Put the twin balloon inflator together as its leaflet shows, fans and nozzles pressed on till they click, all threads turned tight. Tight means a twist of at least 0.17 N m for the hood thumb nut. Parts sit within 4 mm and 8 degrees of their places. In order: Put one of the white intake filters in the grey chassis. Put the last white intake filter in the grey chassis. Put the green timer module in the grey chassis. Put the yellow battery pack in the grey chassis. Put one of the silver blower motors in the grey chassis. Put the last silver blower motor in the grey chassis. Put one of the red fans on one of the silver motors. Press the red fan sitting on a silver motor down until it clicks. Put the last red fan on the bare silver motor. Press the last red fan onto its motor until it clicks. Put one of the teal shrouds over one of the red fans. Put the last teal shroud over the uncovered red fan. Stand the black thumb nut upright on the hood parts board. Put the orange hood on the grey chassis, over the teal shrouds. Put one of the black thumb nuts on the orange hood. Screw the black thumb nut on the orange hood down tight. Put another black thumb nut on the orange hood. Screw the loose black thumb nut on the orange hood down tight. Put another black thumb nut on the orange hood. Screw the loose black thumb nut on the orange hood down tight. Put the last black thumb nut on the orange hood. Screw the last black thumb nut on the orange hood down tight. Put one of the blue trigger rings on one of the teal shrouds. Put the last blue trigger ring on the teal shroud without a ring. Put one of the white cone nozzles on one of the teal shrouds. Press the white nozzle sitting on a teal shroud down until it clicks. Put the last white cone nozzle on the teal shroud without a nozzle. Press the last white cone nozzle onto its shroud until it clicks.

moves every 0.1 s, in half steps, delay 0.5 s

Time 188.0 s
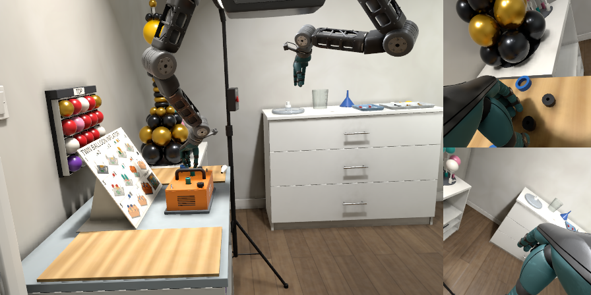C513 R587522648500600500506500600096t515488623i521606624m504606625r487607622e661483571 L462608642500600500568500426037t515479624i524427626m507427625r490460566e448492571

Lt500496500i500504500m500505500
Lt500501500i500505500m499500500
Lt500497499i499501499m500501499
Lt500492498i499502499m500502499r500500498
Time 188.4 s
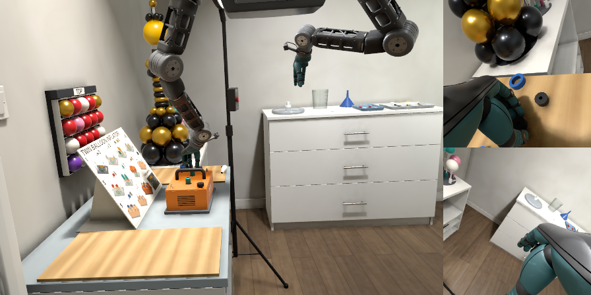C513 R588522648500600500506500600096t515488623i521606624m504606625r487607622e661483571 L463612644500600500568500427024t515474624i524435626m507433625r490460566e453494574

Lt501487497i499503499m500505499r500500497
Lt501491498i499503499m500504499
Li499504499r500500497
L500498500t500493498m500505498r500500497
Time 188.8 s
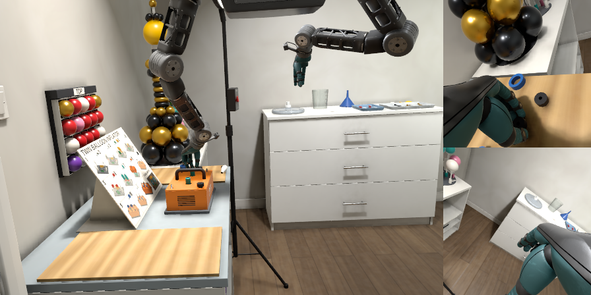C513 R588522648500600500506500600096t515488623i521606624m504606625r487607622e661483571 L463612644500600500568500427018t515472625i524441626m506437626r490460566e453494574

L500484500
L499468497500498500500r500500497
L497450482500488500500
L497440460500474500500e462480459
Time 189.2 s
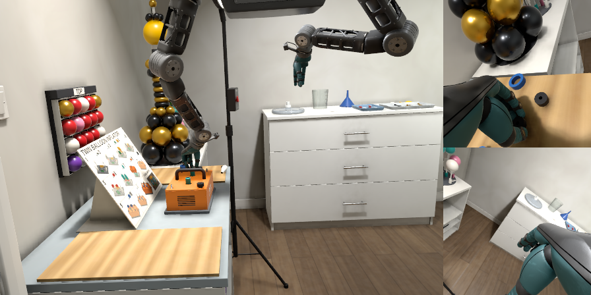C513 R588522648500600500506500600096t515488623i521606624m504606625r487607622e661483571 L463612644500600500568500427016t515470624i524440626m506436626r490460563e453494574

L495446426500454500500t500492498r500499498e474482443
L492456398500436500500t500490498i499505499e495488430
L494462380500426500500t500489497i499505498m499506497r500499498e507490422
L491464376499422502500r500499499
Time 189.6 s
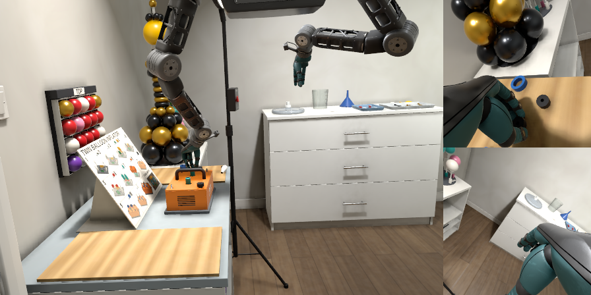C513 R588522648500600500506500600096t515488623i521606624m504606625r487607622e661483571 L463609644500600500569500427016t515470624i524441625m507437625r490459560e450493572

L489464377499422502500t501489497r500499499
L490466375500422500500m500505498r500499499
L490466375500422500500e522476421
L491464376499422502500e523472422
